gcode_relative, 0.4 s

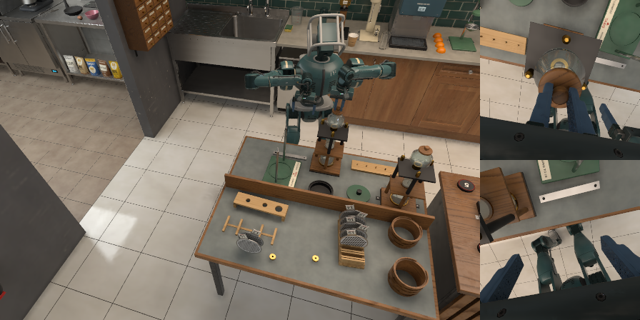R 313 -131 337, 1 0 -100, -29 -96 -1, 106. L 441 27 446, 0 0 -100, -29 -96 0, 20. Base. Camera 1779 -440 1480, -69 -4 -73, -1 100 -5

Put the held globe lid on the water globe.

T2 G91 G1 X-0.6 Y1.0 Z-6.2 A0.0 B-0.2 C0.0 S8.6
